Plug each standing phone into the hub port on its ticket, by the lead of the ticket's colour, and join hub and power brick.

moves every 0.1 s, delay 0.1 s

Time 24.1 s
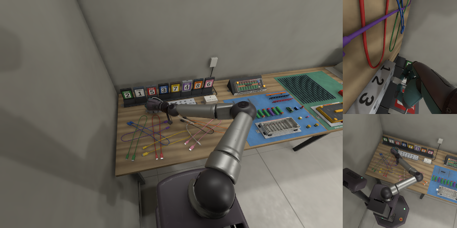C552 R465676412479542588403499477002t517535605i518559608m506545562r490543556l478542551e577616341

R502503500
hold
R504502498
R504502496
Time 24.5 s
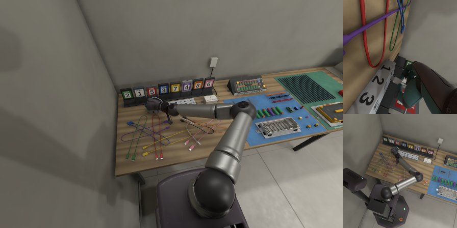C552 R465676412479542588403499477002t517535605i518559607m506545562r490543556l478542551e577617341

hold
R502503498
R500503500
R499503501
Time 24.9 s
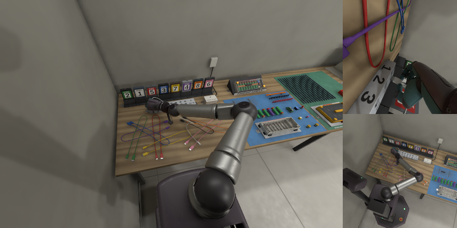C552 R466675413480542588402499478002t517535605i518559607m506545562r490543556l478542551e577615341

hold
hold
hold
R500503499
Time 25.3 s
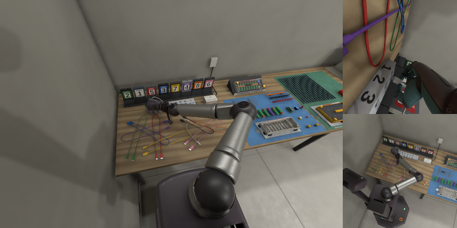C552 R465676412479542588403499477002t517535605i518559607m506545562r490543556l478542551e577617341

R500504499
R500505499
hold
R500505498
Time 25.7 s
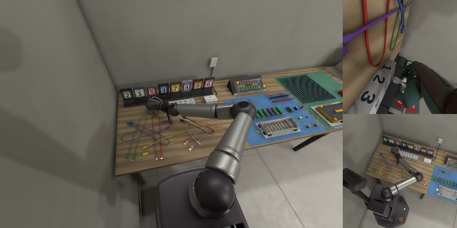C552 R465676412479542588403499477002t517535605i518559607m506545562r490543556l478542551e577617342

hold
hold
R500501498
R500498498
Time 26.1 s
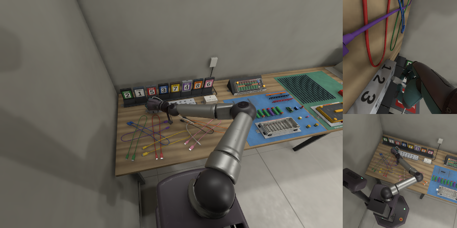C552 R465676412479542588403499477002t517535605i518559607m506545562r490543556l478542551e577617342

R500495498501500497500
R500494498502501495500
R499494498503501492500
R499495498503502492500
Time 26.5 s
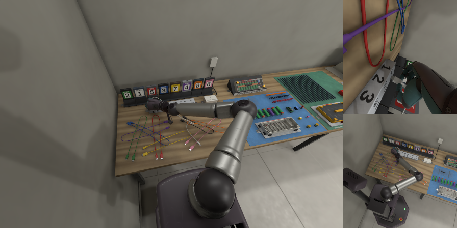C552 R466674413481542589402501478002t518534605i518558607m506545562r490543556l478542551e575612342

R500496498503502493500
hold
hold
R500499499
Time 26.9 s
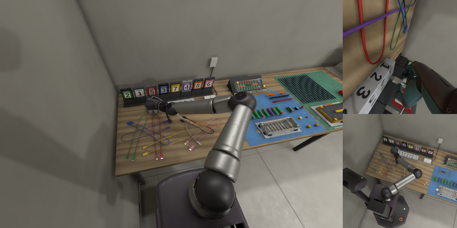C552 R466673413486541590402509480002t518534605i518558607m506545562r490543556l478542551e571603344

hold
hold
R500500501500501503500
R499501502499502507500
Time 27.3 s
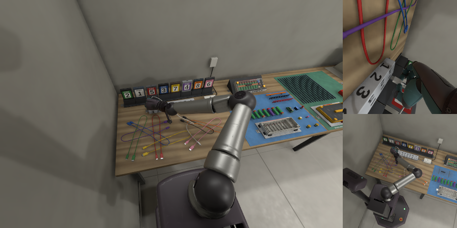C552 R466673413486541590402510480002t518534605i518558607m506545562r490543556l478542551e570602344

R499502503499503509500e513538496
R499503503499503509500
R499504502500502506500t504519490
R500505501
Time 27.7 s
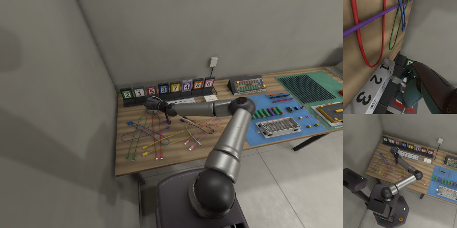C552 R465673414485541590401501483002t518534605i518558607m506545562r490543556l478542551e573610343

R501504499
R502504497
R503504495
R504504494
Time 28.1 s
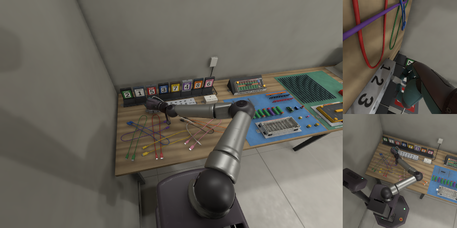C552 R465674414485540590401500484002t519534605i518558607m506545562r490543556l478542551e575615343

hold
R504504496
R502505498
hold
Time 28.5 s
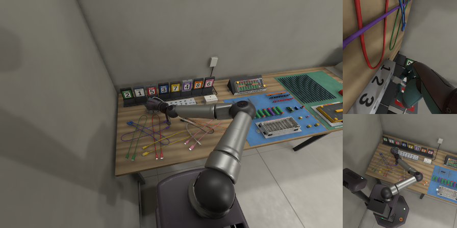C552 R466674414485540591401499484003t519534606i518558607m506545562r490543556l478542551e576615342

R500505500
hold
R501505499500500500500
hold
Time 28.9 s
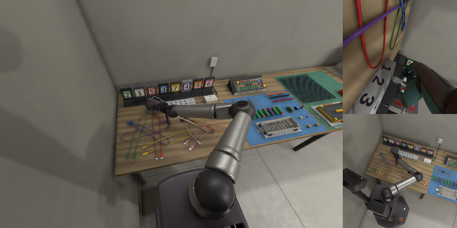C552 R466674414485540590401499484003t519534606i518558607m506545562r490543556l478542551e575615343

hold
hold
R501504500
R501503501
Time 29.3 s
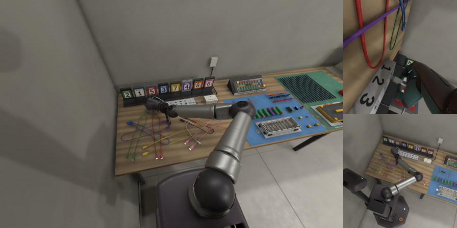C552 R466674414485540591401499484003t519534606i518558607m506545562r490543556l478542551e575615342

hold
R502503500
R504503498
R505503497
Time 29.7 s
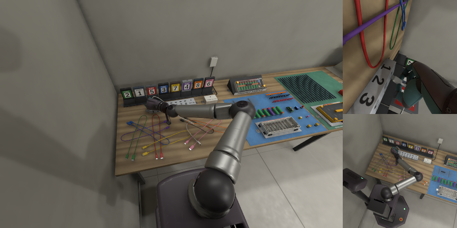C552 R466674414485540590401499484002t519534605i518558607m506545562r490543556l478542551e575615343

R504503497
hold
R501504500
R500504501
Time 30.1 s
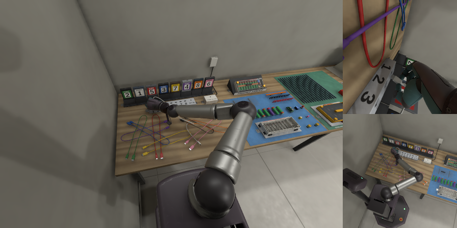C552 R466674414485540591401499484003t520534606i518558607m506545562r490543556l478542551e576615342

hold
R500504500
hold
hold
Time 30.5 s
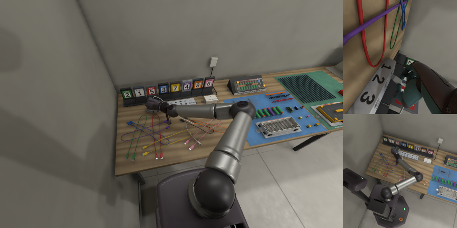C552 R466674415485540590401499484003t520534606i519558606m506545562r490543556l478542551e576615342

R501504500
R501503501
hold
R502503501
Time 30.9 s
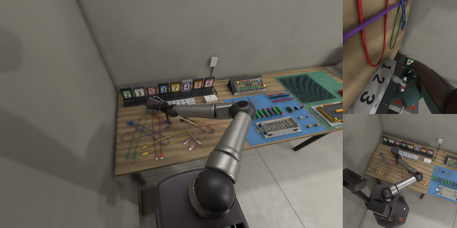C552 R466674415485540590401499484003t520534605i519558606m506545562r490543556l478542551e575615342

R503503499t501520490i505480486
R504503497
hold
hold
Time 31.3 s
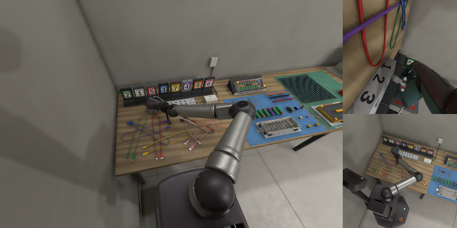C552 R466674415485540590401499484003t520534606i518558606m506545562r490543556l478542551e576615342

R501504500
R500504502
hold
hold
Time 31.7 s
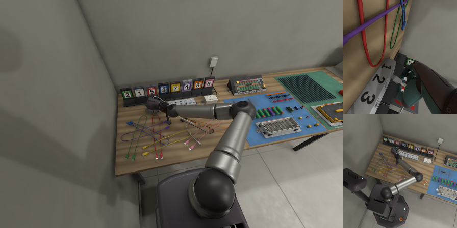C552 R466674415485540590401499484003t519534606i518558606m506545562r490543556l478542551e576615342

hold
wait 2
R502504500
R502505500
R502506499
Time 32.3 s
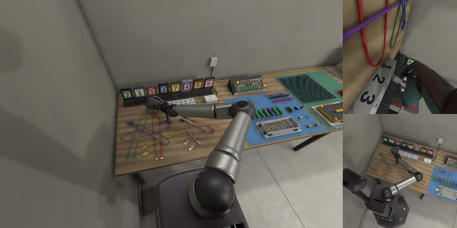C552 R466674415485540590401499484003t519534606i518558606m506545562r490543556l478542551e575615342

hold
hold
R502502499
R502499499
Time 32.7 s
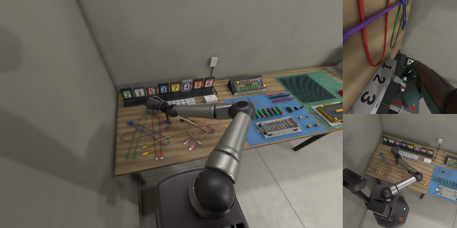C552 R466674415485540590401499484003t519534606i518558607m506545562r490543556l478542551e575616343

R502496499500499498500
R502493499501499495500
R501494499502498491500
R499495499503498488500
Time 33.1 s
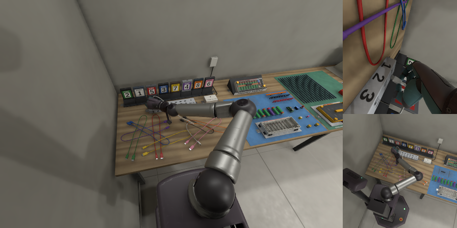C552 R467673415485540590401502483003t519534606i519558606m506545562r490543556l478542551e575613342

R498497498502497487500
R499498499502498489500
R500498499501499492500
hold
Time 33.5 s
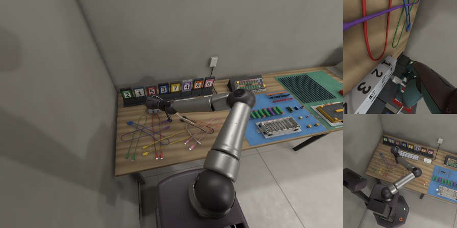C552 R466672415488540591403515481003t519534606i519558606m506545562r490543556l478542551e569600345

R500499499
hold
hold
hold
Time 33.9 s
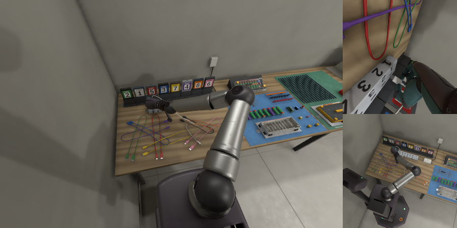C552 R466672415489540591403517481003t519534606i519558606m506545562r490543556l478542551e566596345

R500499499500498501500
R500499499499496503500
R500499500499493506500
R500500500498491508500
R500500501498489509500
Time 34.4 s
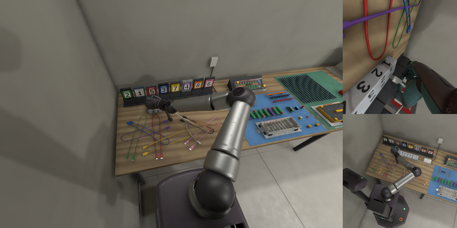C552 R466672415485541590404515478003t519534606i519558606m506545562r490543556l478542551e569599345

R500500500498489509500
R501499500499490508500t501520488i504481487
R501499500499492507500
hold
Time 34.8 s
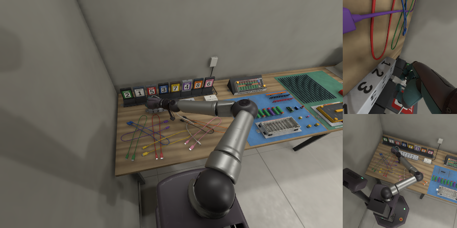C552 R465672415471540587406505467003t519534606i519558606m506545562r490543556l478542551e577614341

hold
hold
hold
hold
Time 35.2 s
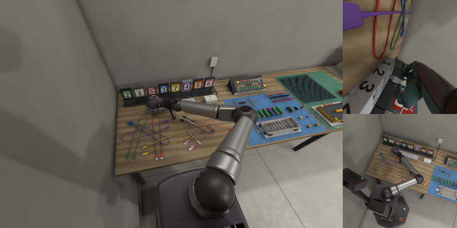C552 R465672415466540585407501463003t519534606i519558607m506545562r490543556l478542551e579621339

R498501500500501501500
R496503500500501502500
R496505500
R498506499
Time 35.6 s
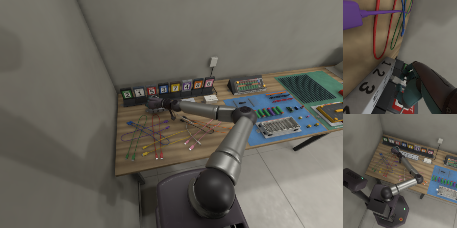C552 R464673415466539586407500463003t519534606i519558607m506545562r490543556l478542551e579622339

R501504498500498501500
R503503496500496500500
R505503495
R505503495500498500500
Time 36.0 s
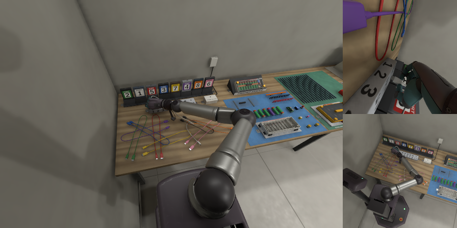C552 R464674415464539585408499461002t517534606i519558607m506545562r490543556l478542551e579625339

R504502496500503500500
R504502496500508500500
R503502497
R501502498
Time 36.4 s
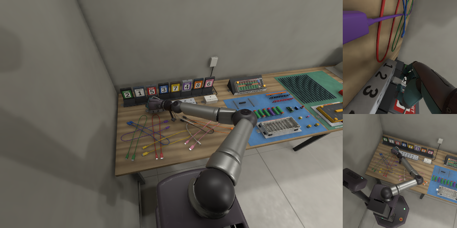C552 R465674414467539586407499464002t517534606i519558607m506545562r490543556l478542551e580625338

R500502499499500500500
R500502500499497500500
R500502500
hold
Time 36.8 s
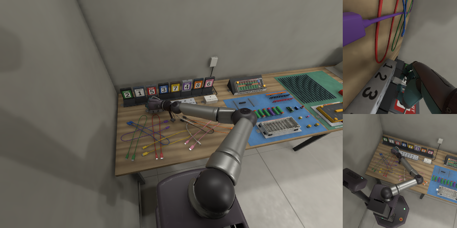C552 R465674414467539586406499465002t517534606i519558607m506545562r490543556l478542551e580624339

R501502499
hold
Rt504520489
hold
R501502499500499500500
R501502499501497500500
R500503499501494501500
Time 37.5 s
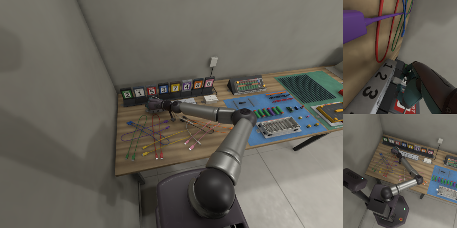C552 R464674414466539586407499464002t517534606i519558607m506545562r490543556l478542551e580625339

R501504499501494501500
R501504499501496502500
R501504498500502501500
R500504498500508501500
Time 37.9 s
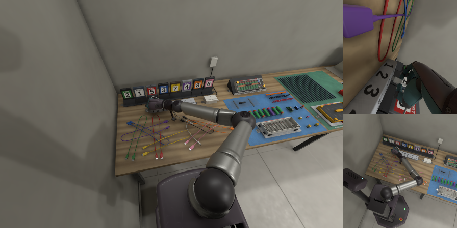C552 R464674414462538584409498460002t517535605i519559607m506545562r490543556l478542551e580629338

R500504498500511500500
R500505498500511500500
R501505499500504500500
R502505499500497500500
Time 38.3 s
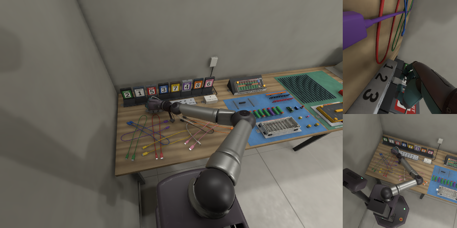C552 R464675414469538587405497468002t516535605i519559607m506545562r490543556l478542551e579626339

R502506499500494500500t506519489
hold
hold
hold
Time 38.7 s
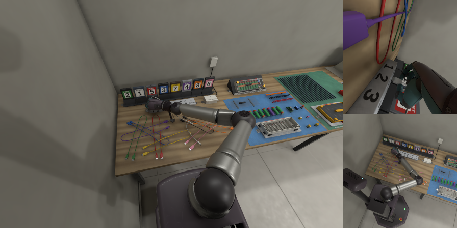C552 R464675415467538587406497466002t516535605i519559607m506545562r490543556l478542551e580628338

hold
hold
R502507499499497502500
R502507499498495504500
R503508500497494507500
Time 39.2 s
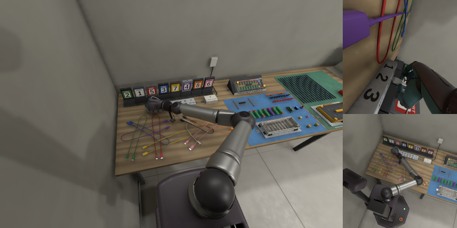C552 R464675415466538586407497464002t516535605i519559607m506545562r490543556l478542551e580629338

R503508500496495508500t504519489i504480487
R503509500497501507500
R503508499498507504500
R503508499499512502500
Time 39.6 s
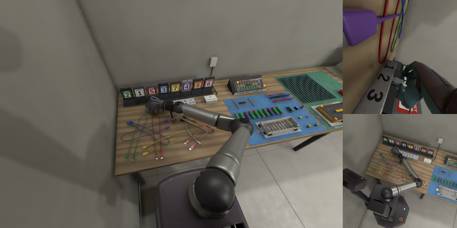C552 R464675415459538583409488461001t514536604i518560607m506545562r490543556l478542551e581638335

R503507499500512500500
R502507500500506500500
R502507500500499500500
R501507500500495500500
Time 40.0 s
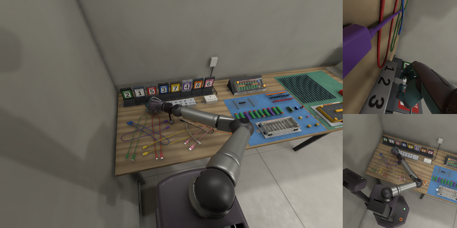C552 R465676415468538587405487471001t514536604i518560608m506545562r490543556l478542551e581637335

R501508500
R501506500501497500500
hold
hold
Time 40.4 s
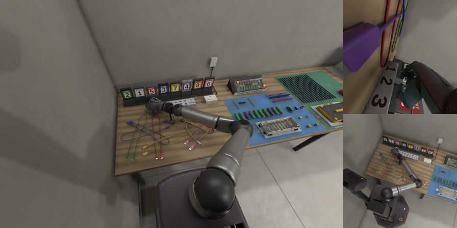C552 R465677414464538585407486467001t514536603i518560608m506545562r490543556l478542551e581639334

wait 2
R501503501t503509496i502488494
R501502501t500500501i500499500
R501500501t500498501i500502500
R500499501t500495501i500503500
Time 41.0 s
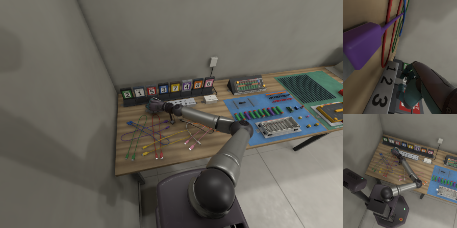C552 R465677414464538585407486466002t514536603i518561608m506545562r490543556l478542551e581640334

R500498500t501493501i500504499m500499503r500499502l500499501
R501496497t502492501i499504499m500499507r500497503l500499504
R504492491t503496502m500498507r500498506l500499503
R506489487i500501500m500500506r500499504l501499505
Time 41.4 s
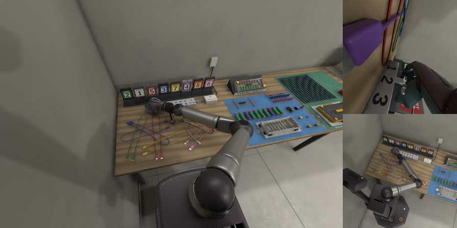C552 R465676414464538585407487466012t515528605i517566607m506544567r490541558l478541554e582639333

R508482481m500500505
R511476477499499499500i500499500r500500502l501499504
R514470473497499498500t501500500m500500502r500500502l500500502
R518468471494498497500r500500502
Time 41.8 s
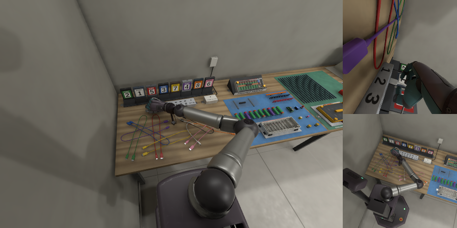C552 R467672409464538585407487466013t517527606i517567608m506543573r490540562l479539558e585634332

R522469471489496495500m500500501r500500502l500500501
R526473472485495493500r500500502
R531477472482494491500
R534480471480493489500
